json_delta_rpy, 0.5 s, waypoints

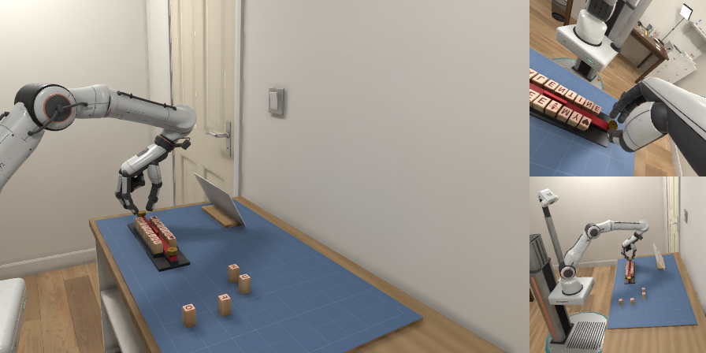R 495 312 75, 0 0 -100, -100 -2 0, 23, tips 21 44 177, 34 88 178, 8 89 178, -14 61 79, -31 60 73. Base. Camera 344 -891 489, 41 87 -26, 91 -42 3

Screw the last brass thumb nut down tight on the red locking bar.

{"arm": {"position": {"x": -0.2, "y": 2.1, "z": 4.7}, "rotation": {"roll": -0.1, "pitch": 0.1, "yaw": 44.1}, "grip": 0.31, "thumb": {"thumb_x": 0.0, "thumb_y": -9.6, "thumb_z": 0.0}, "index": {"index_x": 0.0, "index_y": 10.2, "index_z": 0.0}, "middle": {"middle_x": 1.0, "middle_y": 8.8, "middle_z": -0.1}, "ring": {"ring_x": 0.1, "ring_y": -4.0, "ring_z": 10.0}, "little": {"little_x": 0.7, "little_y": -3.6, "little_z": 9.7}}, "base": {"forward": 0.1, "left": 0.0, "turn_left": 0.0}}
